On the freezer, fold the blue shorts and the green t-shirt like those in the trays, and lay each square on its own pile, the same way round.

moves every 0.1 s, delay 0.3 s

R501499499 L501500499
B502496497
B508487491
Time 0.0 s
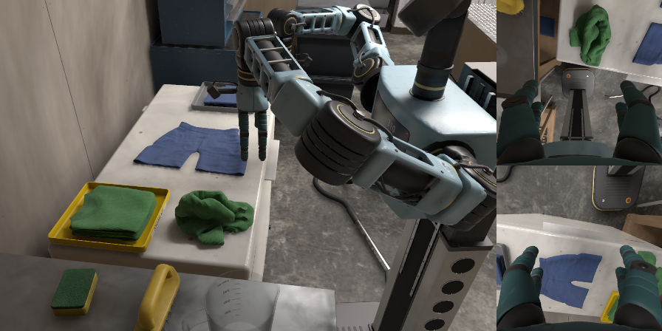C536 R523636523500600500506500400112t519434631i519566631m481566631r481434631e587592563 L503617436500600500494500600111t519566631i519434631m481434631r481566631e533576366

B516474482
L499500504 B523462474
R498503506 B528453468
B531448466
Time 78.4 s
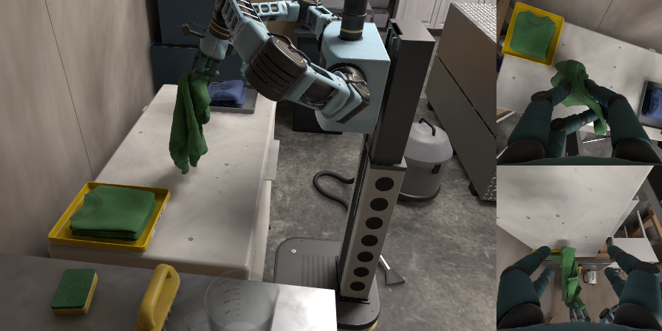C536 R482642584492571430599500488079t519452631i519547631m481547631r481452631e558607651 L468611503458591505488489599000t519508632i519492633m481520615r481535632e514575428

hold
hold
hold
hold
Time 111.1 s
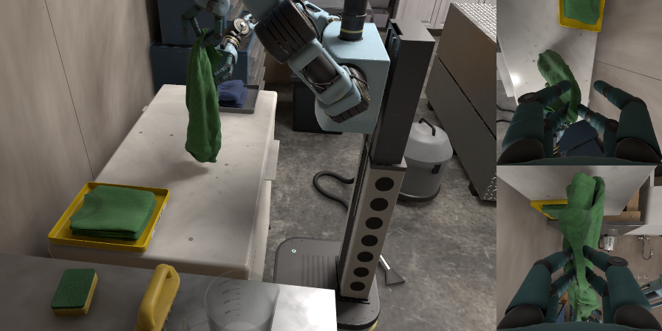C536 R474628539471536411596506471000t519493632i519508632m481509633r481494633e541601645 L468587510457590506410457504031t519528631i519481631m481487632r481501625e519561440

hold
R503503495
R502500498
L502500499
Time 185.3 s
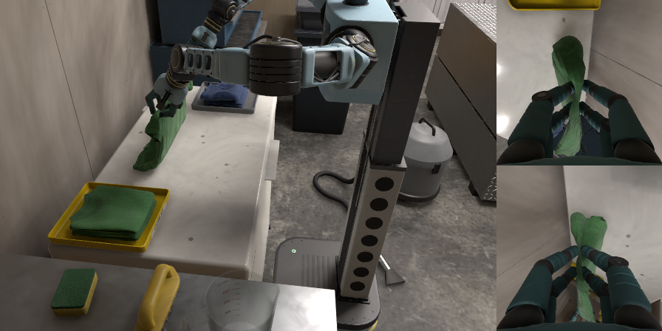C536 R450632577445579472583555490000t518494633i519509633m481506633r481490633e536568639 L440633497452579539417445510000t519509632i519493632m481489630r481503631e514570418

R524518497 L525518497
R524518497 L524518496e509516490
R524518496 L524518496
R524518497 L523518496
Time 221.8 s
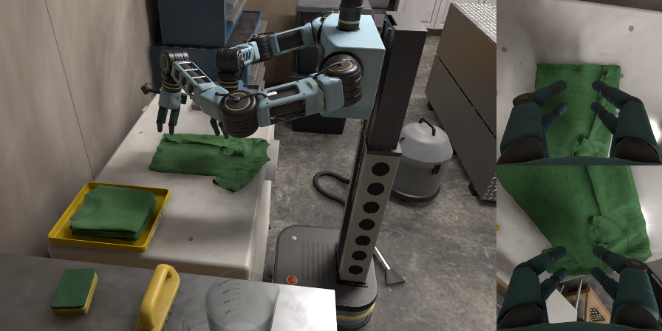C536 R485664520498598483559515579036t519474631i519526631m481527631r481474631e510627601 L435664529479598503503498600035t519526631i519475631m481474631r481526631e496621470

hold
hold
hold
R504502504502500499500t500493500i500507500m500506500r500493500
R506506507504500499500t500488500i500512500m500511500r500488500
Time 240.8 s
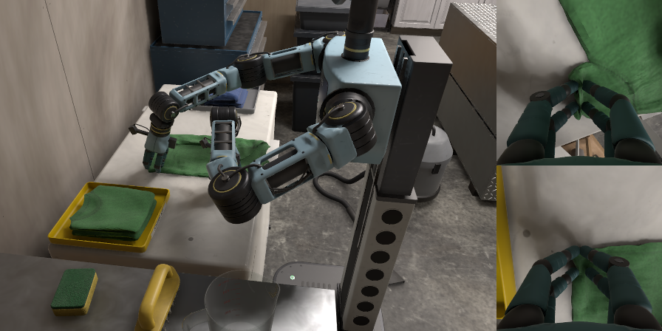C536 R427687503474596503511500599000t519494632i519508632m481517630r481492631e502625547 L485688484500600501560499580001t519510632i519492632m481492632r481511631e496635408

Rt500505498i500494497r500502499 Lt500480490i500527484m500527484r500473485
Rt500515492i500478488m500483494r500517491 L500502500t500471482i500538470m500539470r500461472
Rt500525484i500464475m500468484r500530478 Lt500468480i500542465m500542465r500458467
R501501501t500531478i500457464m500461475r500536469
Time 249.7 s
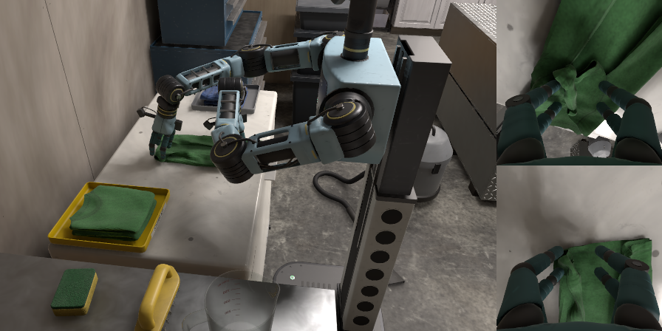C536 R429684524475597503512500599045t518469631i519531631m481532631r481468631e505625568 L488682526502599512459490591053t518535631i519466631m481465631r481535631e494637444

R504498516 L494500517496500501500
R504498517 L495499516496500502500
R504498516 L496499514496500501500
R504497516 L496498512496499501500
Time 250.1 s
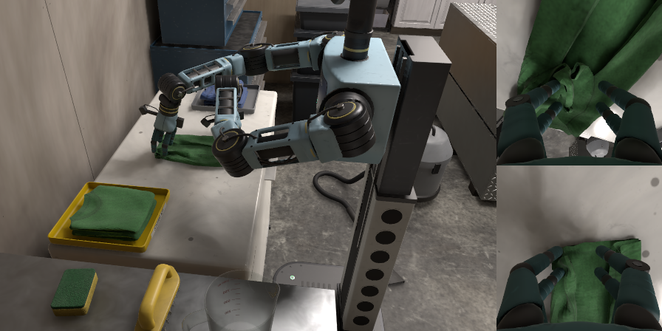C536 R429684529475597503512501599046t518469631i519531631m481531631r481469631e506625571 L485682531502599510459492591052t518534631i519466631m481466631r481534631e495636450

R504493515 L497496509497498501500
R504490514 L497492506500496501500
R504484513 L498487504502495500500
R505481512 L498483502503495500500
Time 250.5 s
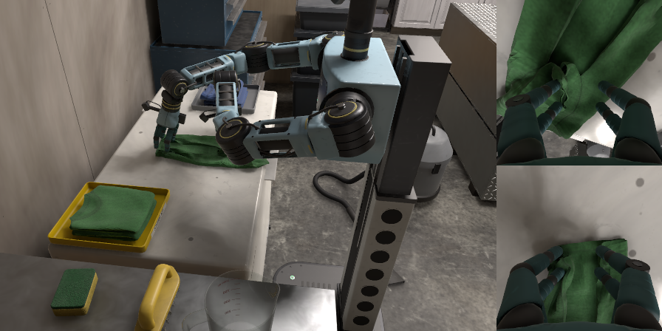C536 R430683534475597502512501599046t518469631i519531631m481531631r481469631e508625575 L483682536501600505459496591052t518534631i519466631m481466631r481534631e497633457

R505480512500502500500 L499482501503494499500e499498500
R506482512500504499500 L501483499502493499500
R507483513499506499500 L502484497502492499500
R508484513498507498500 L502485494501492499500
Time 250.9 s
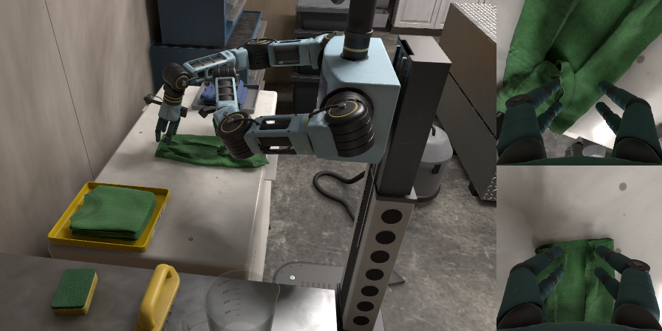C536 R431679539475597502512501599046t518469631i519531631m481531631r481469631e510623579 L482679538501600506454495589052t518534631i519466631m481466631r481534631e497631460

R509484513498508498500 L502486492502492499500
R510485513498508498500 L502486490501492499500
R511485513498508498500 L503487487501492499500
R512486512498508498500 L503487486501492499500
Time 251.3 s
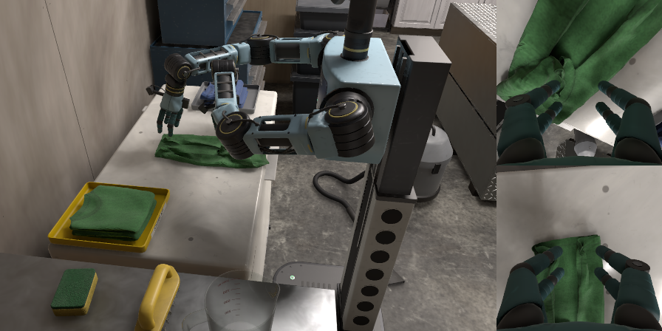C536 R433674544476597503517501598046t518469631i519531631m481531631r481469631e511621583 L482674538501600508447494585052t518534631i519466631m481466631r481534631e496630459

R513487512498508498500 L504488483502492499500
R513488511498508498500 L504488482502492499500
R513488512499508498500 L504488481501493499500
R513489511499507498500 L505489480501493499500e492495481
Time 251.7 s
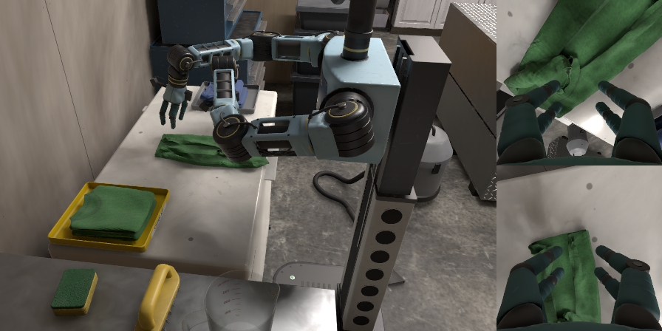C536 R437669549478598502527504596046t518469631i519531631m481531631r481469631e514619588 L483669534501600510439493579052t518534631i519466631m481466631r481534631e494631453

R513490511499506498500 L505490480501493499500e492494480
R513491510499506498500 L505491479501494499500e491491478
R513492509499506499500 L505492479501494499500e492491478
R512493508499506499500 L505492480500495499500e493491479
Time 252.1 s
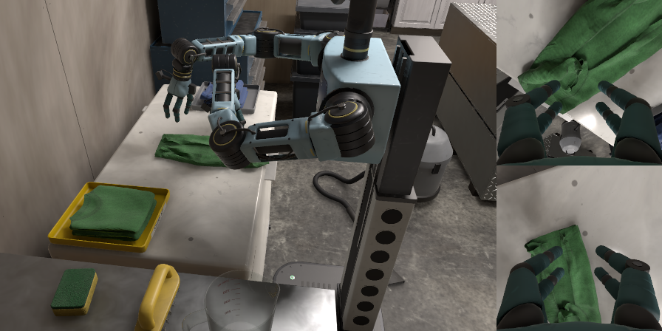C536 R441665553480598502536505593046t518469631i519531631m481531631r481469631e517618592 L484665528501599512432492573052t518534631i519466631m481466631r481534631e492631447

R512494508499505499500 L505493481500495499500
R510495507499504499500 L505494483500496499500
R507496504499503499500 L504496488
hold
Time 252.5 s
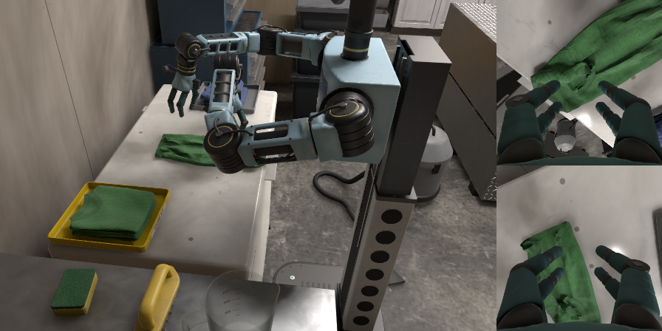C536 R444663556482598502542506591046t518469631i519531631m481531631r481469631e520617595 L486663521501599513427492568052t518534631i519466631m481466631r481534631e490628440

hold
hold
hold
R506499499499503499500t500503499i500495499m500495499r500505499 L501500497500498500500t500495500i500505500m500505500r500495500
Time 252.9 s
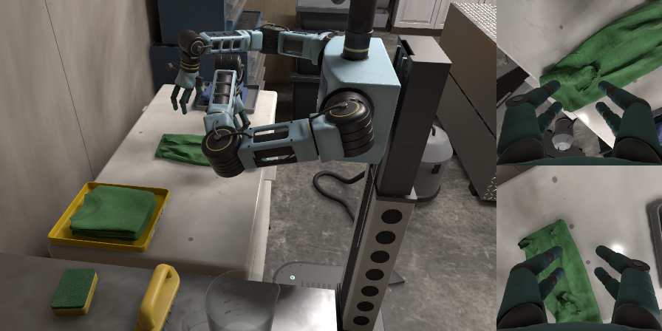C536 R446662558483599502545506589046t518469631i519531631m481531631r481469631e521617596 L487662518501599513425492566052t518534631i519466631m481466631r481534631e489628437

R511499498499506499500t500513497i500480495m500481495r500519495 L501500495500497499500
R516499497498510498500t500504500i500493499m500493499r500507499 L502500493500495499500t500495500i500505500m500505500r500495500
R519499496497512497500t500515497i500478494m500478494r500521494 L503499492500495499500t500496500i500505500m500505500r500495500
R522499495496513497500t500496502i500507502m500506502r500494502 L504500492500494499500i500505499m500505499r500495499
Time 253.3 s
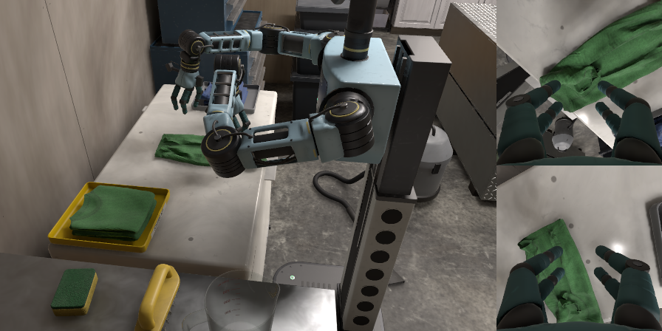C536 R447662558483599502546506588043t518470631i519529631m481530631r481471631e521617596 L487662518501599513425492565049t518532631i519467631m481467631r481532631e489628437

R524500495496515497500 L504500492500493499500t500489497i500516496m500516496r500483496e499498492
R527500494496516496500 L505501492500492499500t500496499i500505499m500505499r500494499e498495491
R529501494496517496500 L506501492500492499500t500501501i500499501m500498501r500502501e498495490
R530500492496518496500r500497501 L507502492500492499500t500505502e499498493
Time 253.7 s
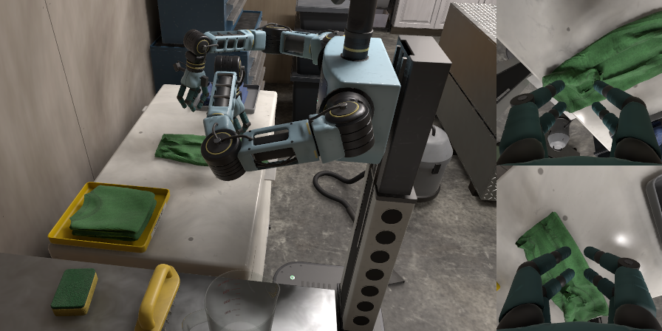C536 R453661557486599500558508581021t518479630i519517629m481517629r481483628e524617599 L488662516502599513421493561038t518527631i519473631m481473631r481527631e489629435

R532500492495519496500 L508502492500492499500e500501494
R533501491495519495500 L509503493500491499500e500502494
R535501491495519495500 L510503494500491498500m500499500
R536502490495520495500 L511504494500491498500i500499500
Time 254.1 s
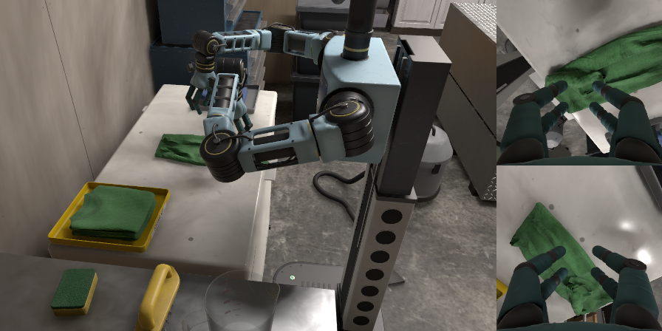C536 R462662555490599498573509568036t518473631i519526631m481526631r481474631e528618602 L489662513502599514415494553034t518526631i519475631m481475631r481525631e489628432

R537502490495520495500 L512504494500491498500
R537502489494520495500 L512505495500491499500
R537502489494520495500 L513505495500491499500
R537503489495520495500 L513505496500491499500
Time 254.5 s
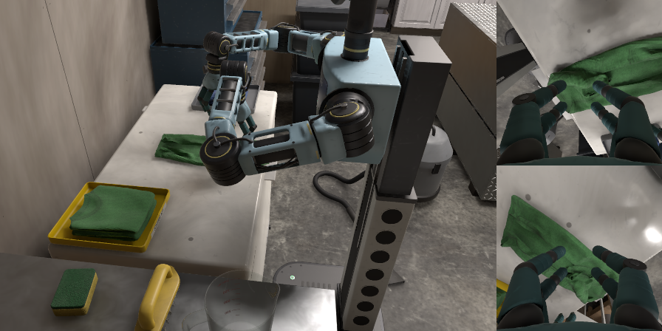C536 R474662553494600494587508549037t518473631i519526631m481526631r481473631e533619605 L492664512502599514410496544036t518527631i519474631m481473631r481526631e489629430

R537503489495520495500 L513506496500491498500
R536504488496519496500 L512506497500490498500
R535506487497518496500 L513508497500490498500
R534511485498516497500 L513510499500490499500
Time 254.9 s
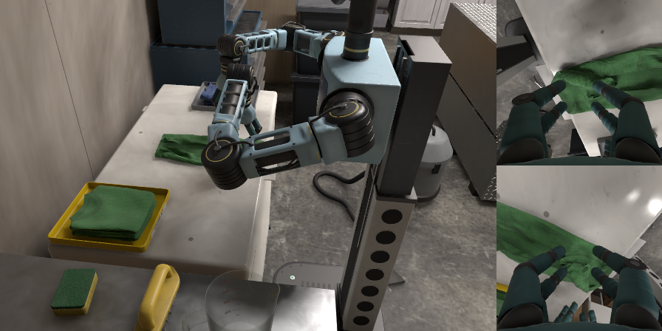C536 R487664549497599489597506525037t518473631i519526631m481526631r481473631e542619610 L497666511502599514406497533037t518527631i519474631m481473631r481526631e490631429

R533516484499515497500 L514513499500491499500
R531520483499514497500 L514515500500491499500
R529521483499513498500 L514517501500492499500
R526520484499511498500 L513516501500492499500
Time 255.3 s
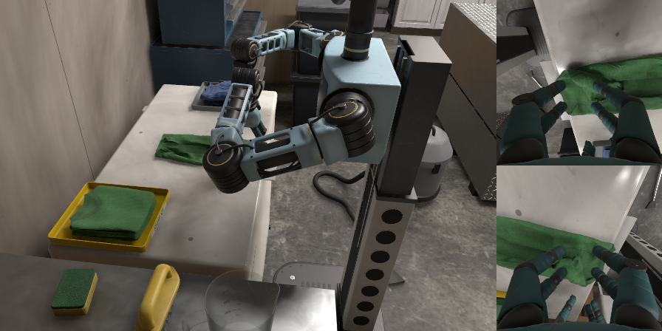C536 R497666546498599487600503508037t518473631i519526631m481526631r481473631e546618612 L500668510502599514403498524037t518527631i519474631m481473631r481526631e491633429

R523518485499510498500 L512514501500493499500
R516512490
hold
R503501497500501500500 L502501499
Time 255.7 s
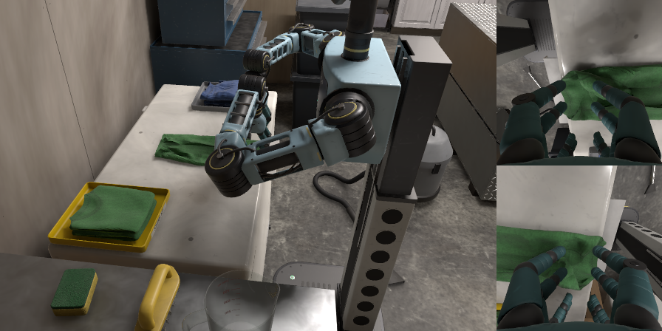C536 R506673541498599486600501493037t518473631i519526631m481526631r481473631e549620612 L504674511502599514401500514037t518527631i519474631m481473631r481526631e492636429

hold
hold
hold
R501504499 L500504499
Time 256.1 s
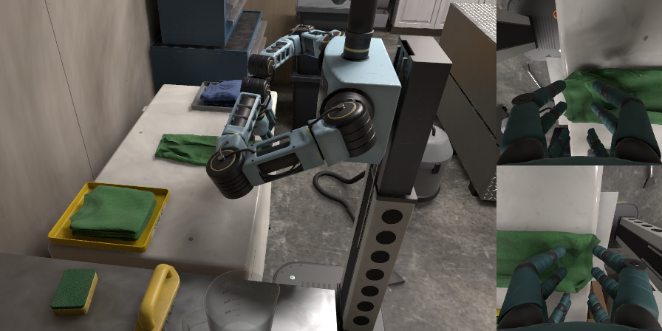C536 R509675539499599486599500489037t518473631i519526631m481526631r481473631e550621612 L506675511502599514401500511037t518527631i519474631m481473631r481526631e492637430

R501509499 L499509499
R501514499501500500500 L498514499
R500517498 L498517498
R500519498 L498518498499500500500
R500519498 L498519498
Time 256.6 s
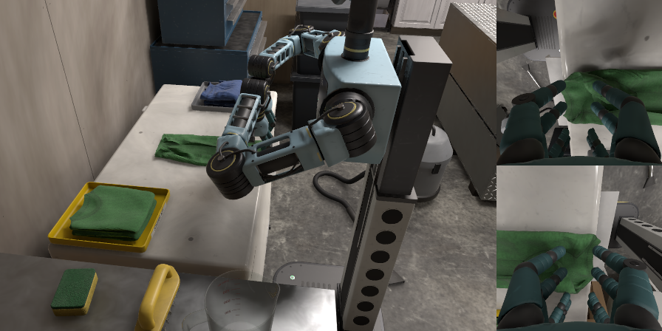C536 R509676539499599486599500489037t518473631i519526631m481526631r481473631e549622612 L506677511502599514401500511037t518527631i519474631m481473631r481526631e493638429

R501517498 L498517498
R501514498 L498515499
R501509498 L499510499
hold
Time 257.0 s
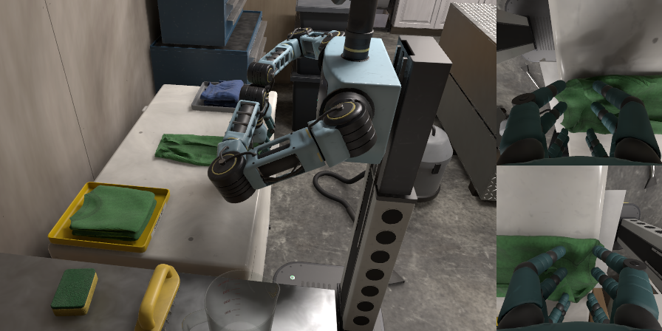C536 R509682539499599486599500489037t518473631i519526631m481526631r481473631e549624612 L505682511502599514401500511037t518527631i519474631m481473631r481526631e494640429

hold
hold
hold
R501501499 L500500499
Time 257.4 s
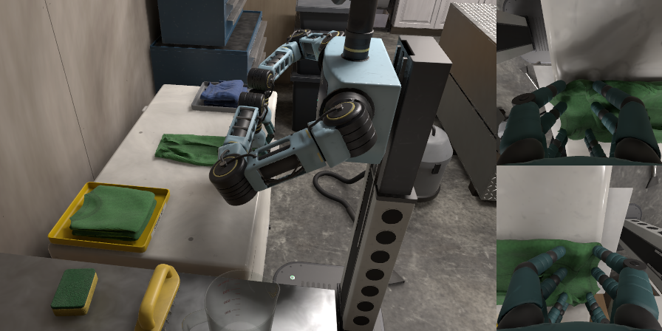C536 R509686539499599486599500489037t518473631i519526631m481526631r481473631e549626611 L504686511502599513401500512037t518527631i519474631m481473631r481526631e494641428

L500502499
L501503499
L501503499
R501501499 L501503499t501500500
hold
R500501499
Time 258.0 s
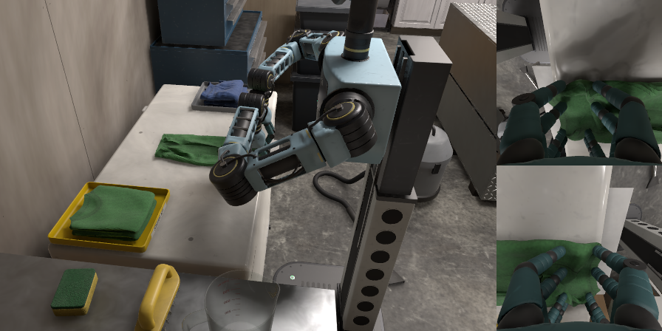C536 R509687539499599486599500489037t518473631i519526631m481526631r481473631e549626611 L504687511502599513401500511036t518526631i519474631m481473631r481526631e494641428

R500501499 L501502499t501501500
hold
hold
R501502499
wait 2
R501501499
Lt500501501
hold
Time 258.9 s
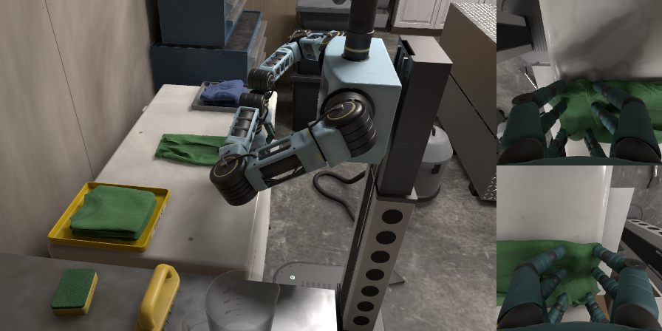C536 R509687539498599487599500489037t518473631i519526631m481526631r481473631e549626611 L504687511501599513401500512036t519526631i519474631m481473631r481526631e494641428

Lr500500499
hold
Rt500505500i500496500m500496500r500505500 Lt500495500i500505500m500505500r500495500
hold
Rt500505500i500495500m500496500r500505500 Li500505500m500505500
Rt500505500i500496500m500496500r500505500 Lt500495500i500505500m500505500r500495500
R501501499500501500500t500505500i500496500m500496500r500505500 Lt500496500i500505500m500505500r500495500
Rt500505500i500496500m500496500r500505500 Lt500496500i500505500m500505500r500495500
Rt500505500i500496500m500496500r500505500 Lt500496500i500505500m500505500r500495500
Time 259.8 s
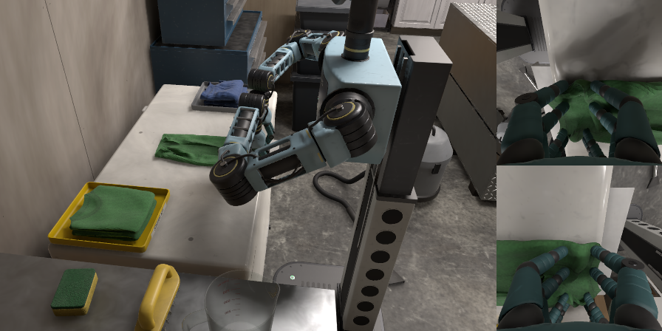C536 R509687538498599487599500489029t518477631i519523631m481523631r481477631e549626611 L504687511501599513401500511029t519523631i519478631m481477631r481523631e494641428

Rt500505500i500496500m500496500r500505500 Lt500496500i500505500m500505500r500495500
Rt500505500i500496500m500496500r500505500 Li500505500m500505500r500495500
Rt500505500i500501500m500496500r500505500 Lt500497501i500505500m500505500r500495500
Rt500505500m500496500r500505500 Lt500497501i500505500m500505500r500495500
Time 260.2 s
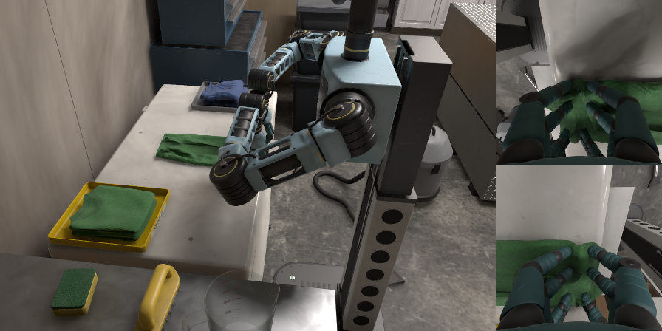C536 R509687538498599487599501488020t518483631i519519631m481518631r481483631e549626611 L504687511501599513401500511018t518518630i519483631m481483631r481517631e494641428

Rt500505500i500502500m500496500r500505500 Lt500496501i500505500m500505500r500495500
Rt500505500m500499500r500505500 Lt500495500i500505500m500505500r500495500
Rt500505500m500502500r500505500 Lt500495500i500506500m500505500r500495500
Rt500505500r500505500 Lt500495500i500506500m500505500r500495500
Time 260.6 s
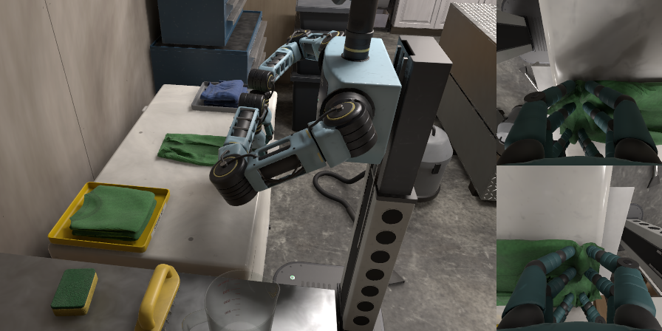C536 R509687538498599487599501488014t518487631i519518631m481514631r481488631e549626611 L504687511501599513401500511011t518515631i519488631m481488631r481512631e494641428

Rt500505500r500505500 Lt500495500i500506500m500505500r500495500
Rt500505500r500505500 Lt501500500i500507499m500506500r500494500
Rt500505500r500505500 L501502499i500506499r500493500
Rr500502500 L501502499t501493497i500512495m500510495r500490495
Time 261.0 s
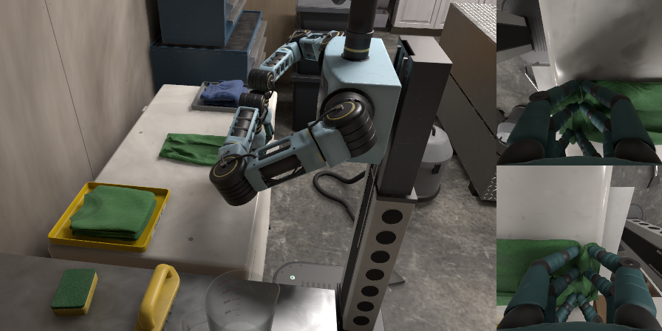C536 R509687538498599487599500488011t518492631i519519631m481514631r481493631e549626611 L504687511501599513401500511002t518510631i519492632m481493631r481507631e494641428

Rt500510495i500483494m500483494r500516491 Lt500482492i500526484m500526484r500474484
Rt500520487i500467483m500468482r500530478 Lt500472484i500538470m500538469r500463469
Rt500525481i500458473m500459472r500538466 Lt500470481i500541465m500540465r500460465
R501501499 Lm500539466r500461466
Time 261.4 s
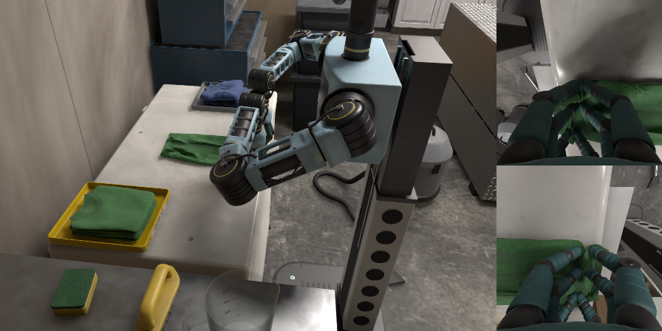C536 R509687538498599487599500488007t518497631i519520631m481516631r481498632e549626611 L504687511502599513401500511001t519511631i519494633m481494633r481506633e494641428

Ri500460474
hold
hold
L501502499
R501502499
hold
R501501499
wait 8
R500496499500500499500 L501497499
R500491500 L501491499500501498500
R500484500499500498500 L501485499
R500479500499499497500 L500480499500500497500
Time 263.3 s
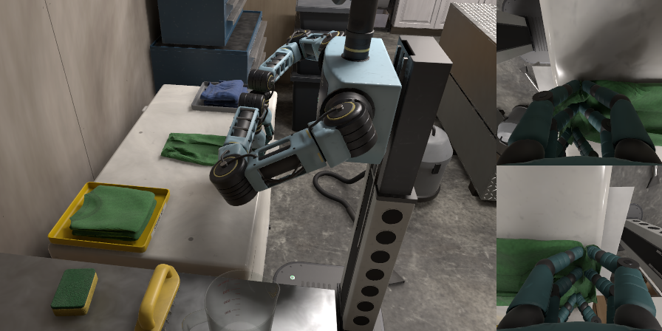C536 R509687538498599487599500488001t518499630i519517630m481514631r481499631e549626611 L504687511502599513401500511000t518510631i519494632m481495632r481505632e494641428

R500475499499499496500 L501477499500500497500
R499474499499499496500 L501474499500500496500
R498472499499500496500 L500472499500500495500
R498471500499500495500 L500471500500500495500
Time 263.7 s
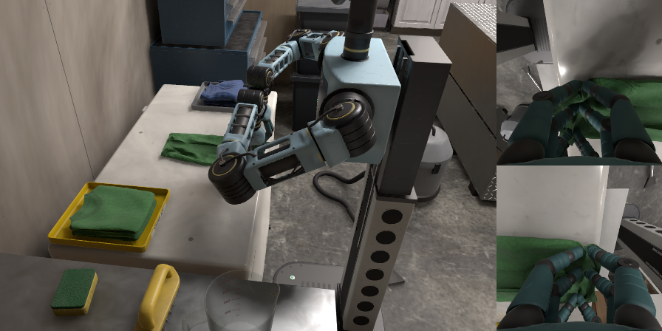C536 R509683539500599486599498488001t518499630i519517630m481514631r481499631e549625611 L504683511504599513401502512000t518510631i519494632m481495632r481505632e494640428

R498470500499500495500 L499471500500500495500
R498470499499500495500 L499471500500500496500
R498471499500500496500 L498471499499500496500e493482504
R497472499500500496500 L497472499499500496500e492477503
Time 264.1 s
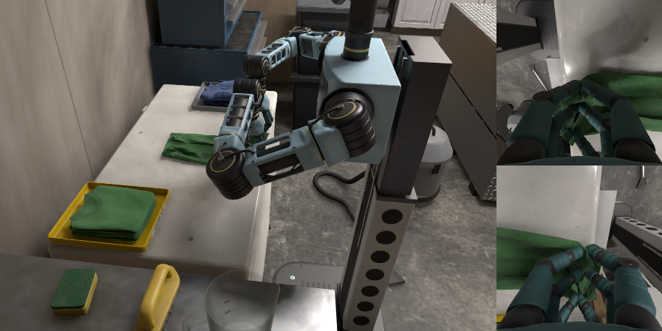C536 R508674539505599485599493489001t518499630i519517630m481514631r481499631e547623611 L504674511509599513401507512000t518510631i519494632m481495632r481505632e492637429

R497474500500500496500 L496473499499500496500e492477501
R496475499499500496500 L496475500500500496500t500471482
R497478499499500496500 L497478500500500496500
R497482499 L498482500500500497500e496486501
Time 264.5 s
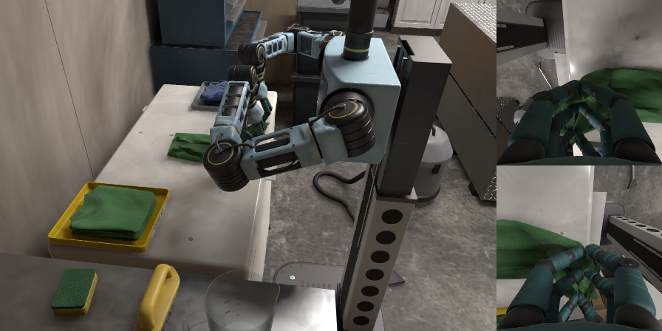C536 R507665539510598484599488489001t518499630i519517630m481514631r481499631e544621610 L503665511513598513401512512000t518510631i519494632m481495632r481505632e490632431

R499488499500500498500 L499488499e497489501
hold
hold
hold
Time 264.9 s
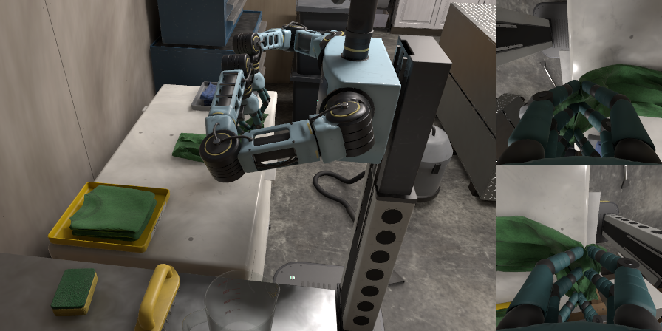C536 R506657539515598484598484489001t518499630i519517630m481514631r481499631e541619609 L502657511518598512402516512000t518510631i519494632m481495632r481505632e489627432

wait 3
R500500499t501524483
L501500498
hold
R501500499
hold
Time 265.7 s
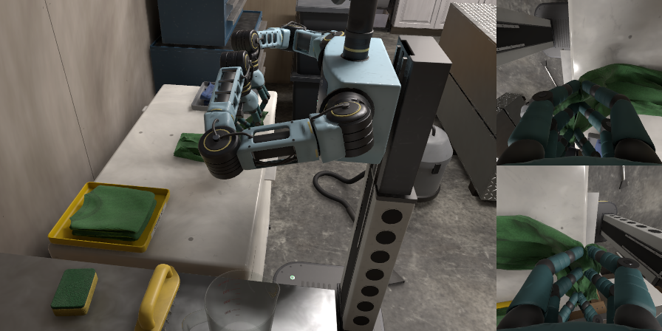C536 R506656539515597484598483489001t518499630i519517630m481514631r481499631e540619609 L502656511518598512402517512000t518510631i519494632m481495632r481505632e488625431

hold
R501492500 L501492500500500499500e498490501
R501484501500500499500 L502484501e496480502
R501476501500500498500 L502476501500500498500
R501474501 L502474501499500498500
R501475502500500497500 L502474502499500497500e498481507
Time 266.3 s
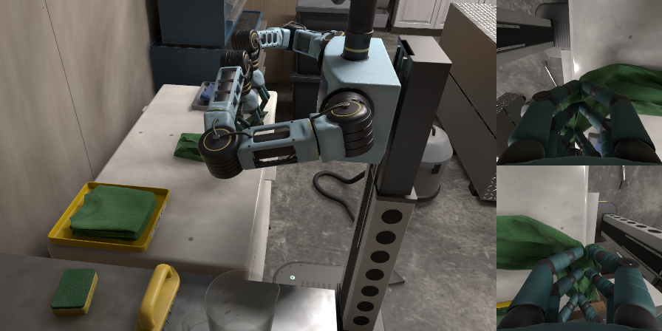C536 R506655539515597484598483489001t518499630i519517630m481514631r481499631e540619609 L502655511519597512402517512000t518510631i519494632m481495632r481505632e488624431

R501477502 L502477502499500497500e498479505
R500483501500500497500r500537467 L502482502500500497500e498480502
R499489500500500497500 L500489501500500497500e499490502
R493497500500500496500 L494497500500500496500e500499501
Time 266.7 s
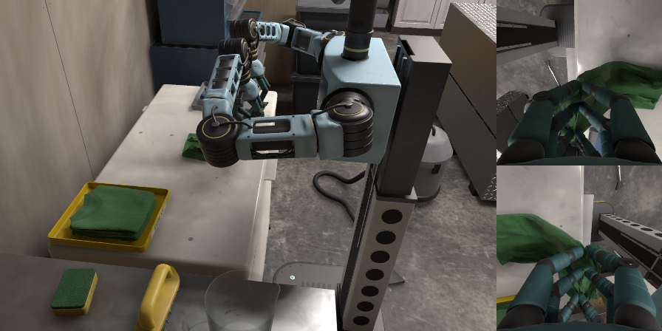C536 R506647540518597483597480489001t518499630i519517630m481514631r481499631e538616609 L502647512521597511403520512000t518510631i519494632m481495632r481505632e487618433

R487505501500500496500 L486505500500500496500e500502500
R479512502500500496500 L479513501500500496500e501507500
R475517503500500497500 L474517502500500497500
R474518503500500497500e488501493 L473518503500500497500
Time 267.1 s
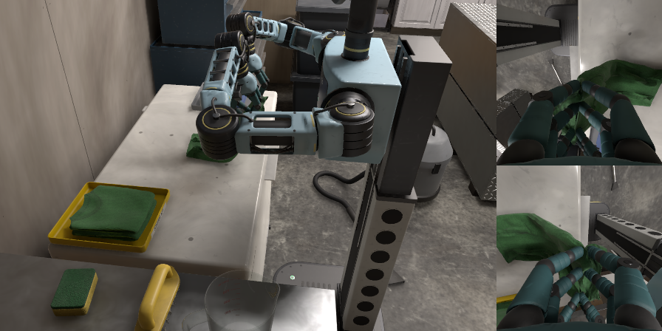C536 R505644541521596483597477489001t518499629i519517630m481514631r481499631e536615608 L501644513525596511404524512000t518510631i519494632m481495632r481505632e486613434

R475518502500500498500e488499493 L475518502499500498500
R477517502e489501493 L477517502
R478516502500500499500e489501493 L479516502500500499500
R481516502e491505493 L481516502
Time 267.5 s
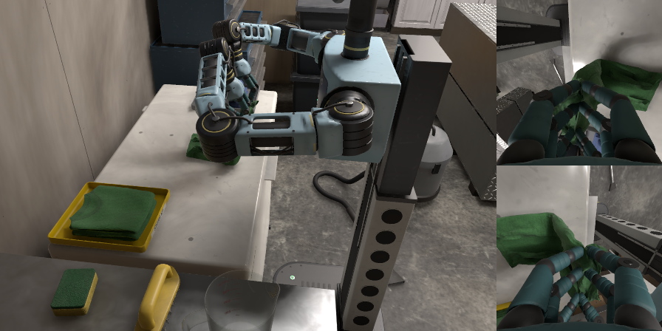C536 R496649542526595483595472489001t518499629i519517630m481514631r481499631e533617605 L493649514529595511405528512000t518510631i519494632m481495632r481505632e487615434

R482515502e491505493 L482516501500500499500
R483514501500500500500 L483514501500500499500
R485513501500500499500 L485514501
R487512501 L487512501
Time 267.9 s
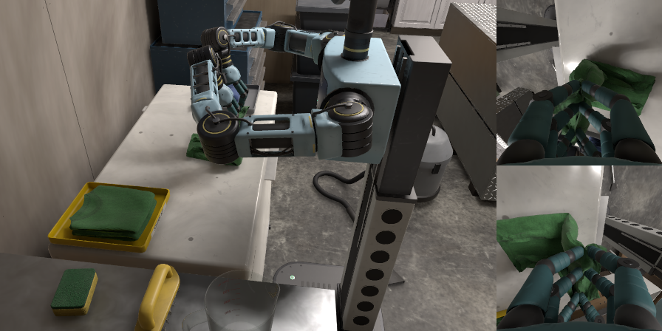C536 R488655543528595483595470489001t518500629i519517630m481514631r481499631e529618603 L485655515531594510405530512000t518510631i519494632m481495632r481505632e487618436

R490510500 L489510500
R493507500 L493507499
L497503499500500500500
hold
